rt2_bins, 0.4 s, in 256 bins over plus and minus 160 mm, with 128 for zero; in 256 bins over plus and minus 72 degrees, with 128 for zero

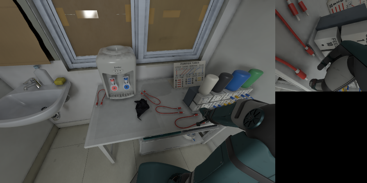R 480 -216 808, 6 -48 -87, 99 12 0, 14, tips 15 26 124, 15 68 126, 6 43 74. Base. Camera 22 190 1397, 73 15 -66, 20 -98 0

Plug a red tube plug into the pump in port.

0 126 128 100 130 129 125 217 128 128 128 128 128 128 128 128 128 128 128 128
